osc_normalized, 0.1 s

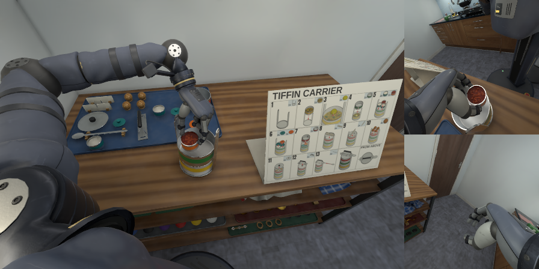R 208 -549 323, 35 -1 -94, 80 -52 30, 26, tips 15 26 124, 24 67 125, 6 67 125, -10 40 66, -21 39 59. L 386 225 165, -34 2 -94, 6 100 0, 32, tips 15 -13 124, 15 -74 125, 6 -45 63, -10 -42 56, -22 -42 51. Head 30 49. Camera 118 39 544, 57 33 -75, 50 -87 0

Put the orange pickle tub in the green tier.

[0.000, 0.000, 0.000, 0.000, 0.000, 0.000, 0.46, 0.000, 0.000, 0.000, 0.000, 0.000, 0.000, 0.000, 0.000, 0.000, 0.000, 0.000, 0.000, 0.000, 0.000, 0.000, -0.001, 0.001, -0.007, 0.000, 0.000, 0.000, 0.64, 0.000, 0.000, 0.000, 0.000, 0.000, 0.000, 0.000, 0.000, 0.000, 0.000, 0.000, 0.000, 0.000, 0.000, 0.000, 0.000, 0.000]
